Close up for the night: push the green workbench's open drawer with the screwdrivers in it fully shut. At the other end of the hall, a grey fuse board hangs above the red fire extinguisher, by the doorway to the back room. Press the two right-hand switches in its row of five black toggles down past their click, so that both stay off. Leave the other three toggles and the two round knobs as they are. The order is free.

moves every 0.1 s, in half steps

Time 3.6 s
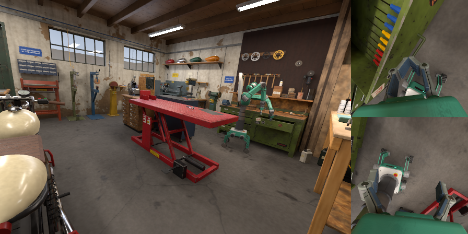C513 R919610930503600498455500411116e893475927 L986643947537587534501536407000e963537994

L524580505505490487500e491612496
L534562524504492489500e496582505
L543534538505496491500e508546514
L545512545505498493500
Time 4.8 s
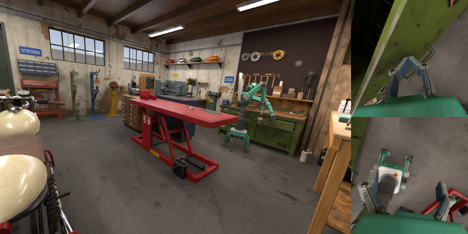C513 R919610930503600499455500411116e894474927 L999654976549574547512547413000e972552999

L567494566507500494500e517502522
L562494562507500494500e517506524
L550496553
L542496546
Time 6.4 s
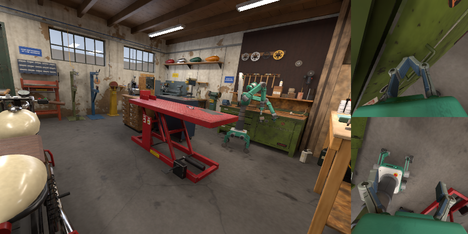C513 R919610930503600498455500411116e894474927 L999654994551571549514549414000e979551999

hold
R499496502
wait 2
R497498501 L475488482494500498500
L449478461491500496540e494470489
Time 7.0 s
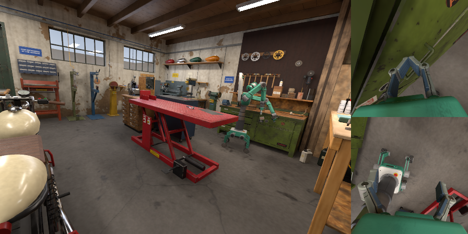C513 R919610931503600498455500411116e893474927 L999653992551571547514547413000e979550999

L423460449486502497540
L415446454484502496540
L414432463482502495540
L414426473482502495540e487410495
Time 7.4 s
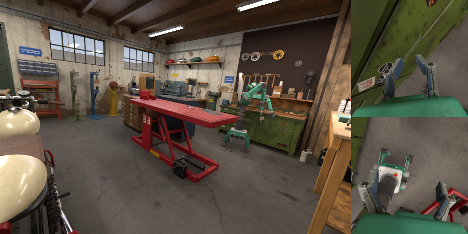C513 R919610930503600498455500411116e894474927 L999642983555575538514537408045e977535999

L417418483484502496526e488412504
L419416493484500496500e485410511
L423412500484500496500e483408517
L425410506484500496500e479408522
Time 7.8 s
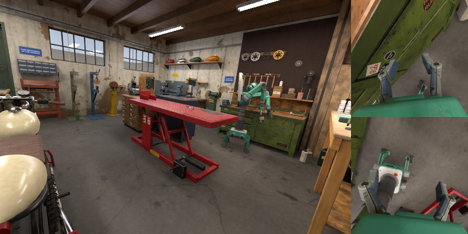C513 R919610930503600498455500411116e893474927 L999625982558577528514525404058e973515999

L428406509484502496500e477410527
L429406511484502496500e474412533
L432406515484500498500e472414539
L433406517484500498500e470418544
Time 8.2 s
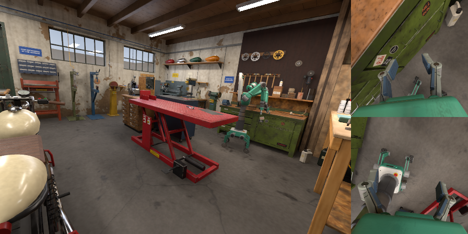C513 R919610930503600498455500411116e893474927 L988607984560578518513513402058e968496999

L434404522484500496500e468420550
L436406523484502496500e467426554
L445414522486502497500e467434554
L454426519488500498500e471446549
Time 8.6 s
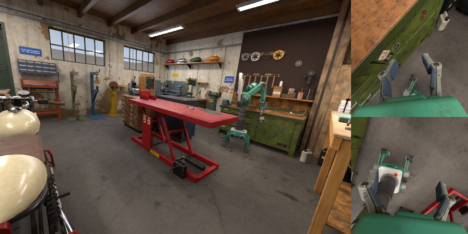C513 R919610930503600498455500411116e894474927 L976589989562578509511502401058e960480999

L472456513494500498500e482470530
hold
L498496499
hold
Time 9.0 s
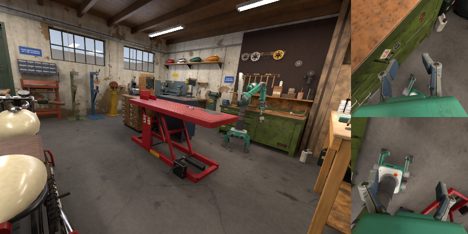C513 R919610930503600498455500411116e893474927 L974585990563578507511500401058e958476999

L498496499 E498498
E486483
E462454
E434419
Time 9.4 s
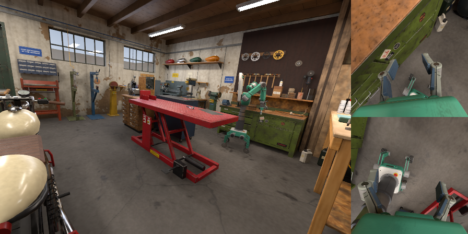C513 R919610930503600498455500411116e893474927 L974585990563577508511500401058e958476999

E408388
E392368
E389365
E399378
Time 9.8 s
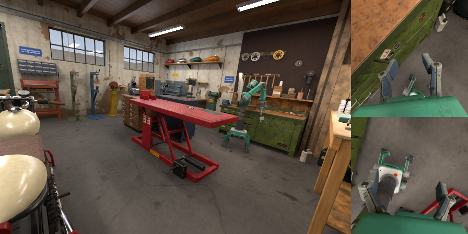C513 R919610930503600498455500411116e893474927 L974585990563577508511500401058e958476999

E422406
E453442
hold
hold
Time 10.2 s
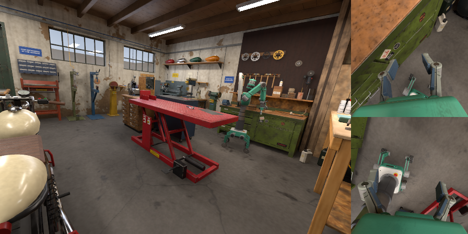C513 R919610930503600498455500411116e893474927 L974585990563577508511500401058e958476999

hold
hold
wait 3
B502500497
B504500491
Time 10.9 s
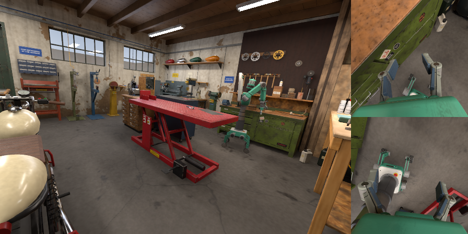C513 R919610930503600498454500411116e893474927 L974585989563577507511500401058e958476999

B508501485
B511501479
B514501473
B517501467
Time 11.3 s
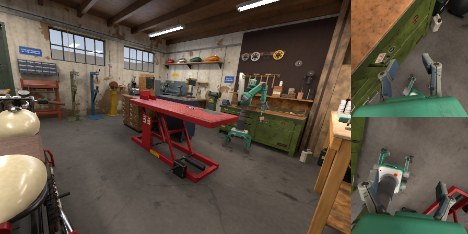C513 R918610925503600498449500414116e893474923 L977585980563577503504500400058e963476999

B520501462
B523501456
B526501451
B529501446
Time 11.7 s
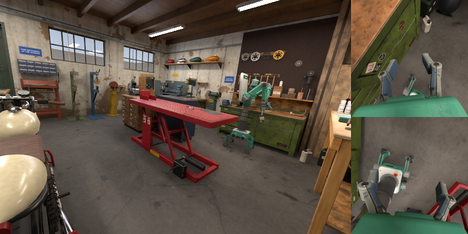C513 R917610914503600498438500421116e892474916 L983585961563577495491500400058e974476999

B531501441
B533501436
B535501432
B538501427
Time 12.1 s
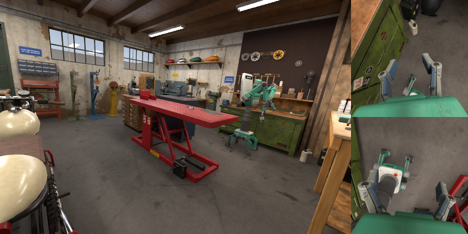C513 R912610899502600497425500434116e888474906 L985585933561577483473500404058e986476983

B539501424
B541501421
B543500418
B544500416
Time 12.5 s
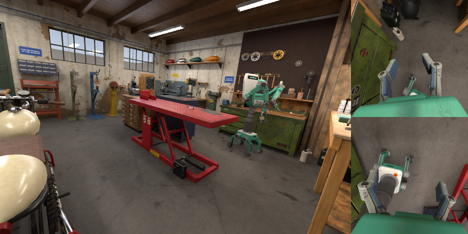C513 R902610882502600497412500453116e881474894 L982585898556578470452500412058e993476948

B545500413
B546501411
B547501410
B548500409
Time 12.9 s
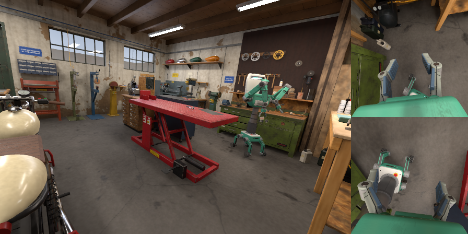C513 R888610866501600496403500477116e870474883 L968585862546578457432500427058e992476908

B547500409
B547500409
B547500409
B547500410
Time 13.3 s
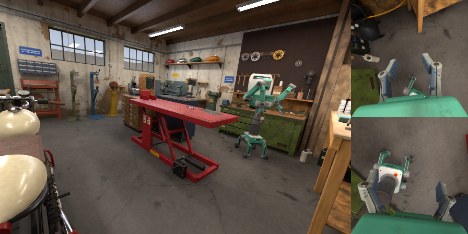C513 R868610854500600496400500503116e856474876 L945585829534578447415500447058e980476867

B547501411
B546501413
B545500414
B543500416
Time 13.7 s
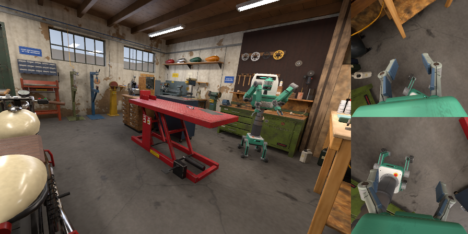C513 R848610847499600497404500527116e841474872 L917585804519578440405500470058e960476833

B541500419
B540501422
B539501426
B537501430
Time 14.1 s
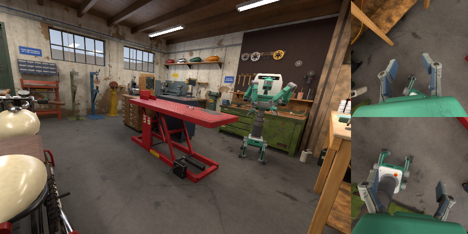C513 R829610846498600497412500547116e828474871 L887585789506578437400501491058e935476807

B534501434
B532501439
B530501443
B527501448
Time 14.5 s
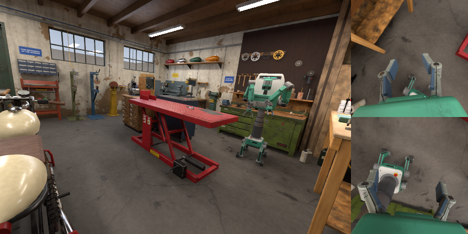C513 R815610848498600497421500562116e817474873 L862585782495578437400501508058e911476791

B524501453
B521501459
B518501465
B515501470
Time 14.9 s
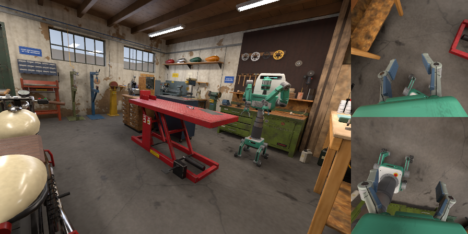C513 R805610851498600497429500570116e810474875 L845585780488577438402501520058e893476782

B512501476
B509501482
B506500489
B503500495
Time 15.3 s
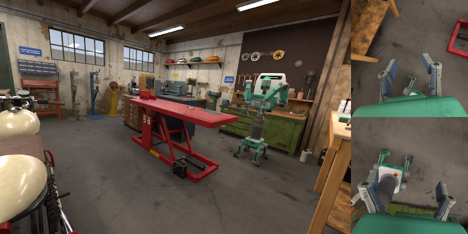C513 R801610852497600498432500573116e807474877 L838585780485577439403501524058e885476779

hold
hold
hold
hold
hold
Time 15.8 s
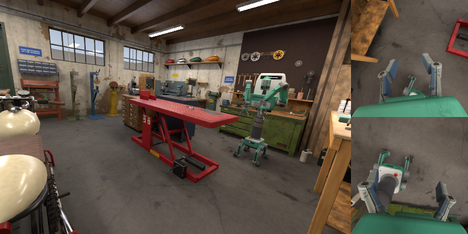C513 R801610852497600498432500574116e807474877 L838585780485577439403500524058e885476779

B501501500
B504503500
B510508500
B517513501
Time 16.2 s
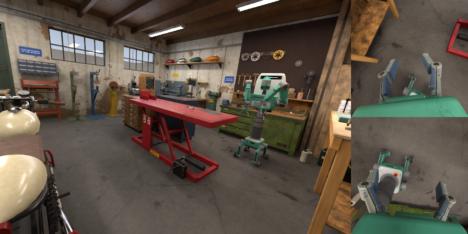C513 R801610851497600497432500573116e807474875 L837585778485577438403501524058e884476777

B523518502
B529522502
B534527502
B540531502
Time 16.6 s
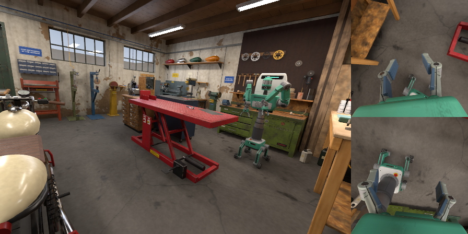C513 R799610838497600497432500573116e804474860 L835585766485577438403501524058e882476763

B544534502
B548537503
B552540503
B555543503
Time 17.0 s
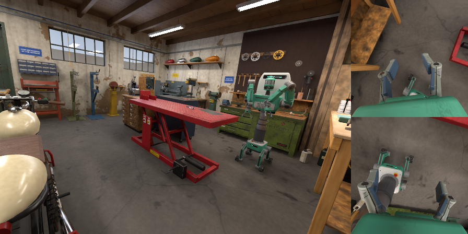C513 R794610811497600497431500573116e800474836 L831585740486577438403501523058e879476739

B558545503
B559546503
B560547504
B560547504
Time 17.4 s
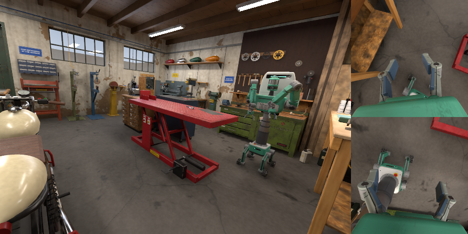C513 R789610780497600497431500572116e794474805 L827585709486577438402501522058e874476709

B560547503
B559546503
B557545503
B555543503
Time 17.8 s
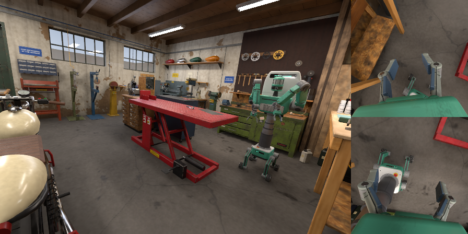C513 R784610749497600498430500571116e789474774 L823585678487578438402500521058e870476679

B552541503
B548537503
B545534503
B540531503
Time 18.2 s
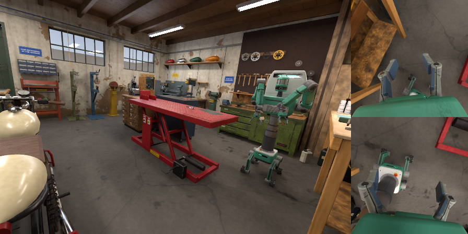C513 R781610723497600498429500571116e785474748 L820585652487578438402500520058e867476654

B534527502
B529523501
B523518501
B517513501
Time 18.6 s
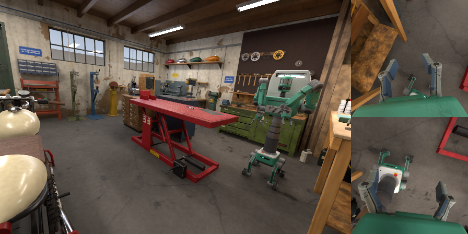C513 R779610708497600498429500570116e783474733 L818585638488578438402500520058e865476638

B511508501
hold
B503501500
B506500500
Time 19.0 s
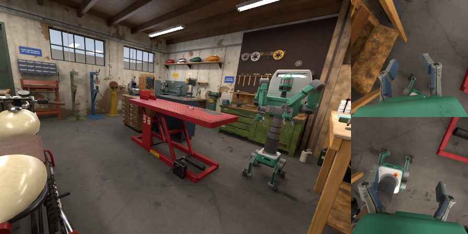C513 R778610704497600498429500570116e782474729 L817585633488578438402500520058e864476635

B512500500
B517500500
B522500501
B527500501
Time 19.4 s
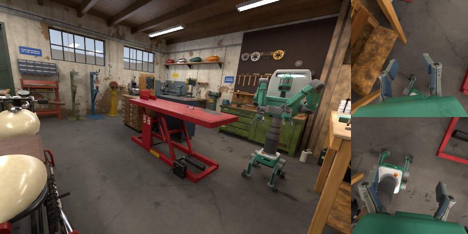C513 R773610699497600497429500570116e777474724 L813585628488577438402500520058e860476630

B533500501
B538500500
B542500501
B546500501
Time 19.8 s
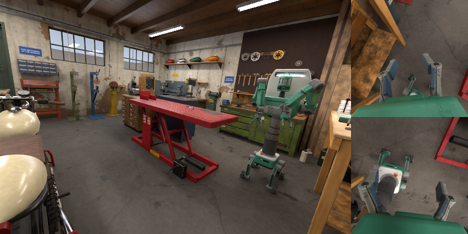C513 R764610690497600497429500570116e767474714 L804585620488577438402500520058e849476620

B550500501
B554500501
B558500501
B561500501
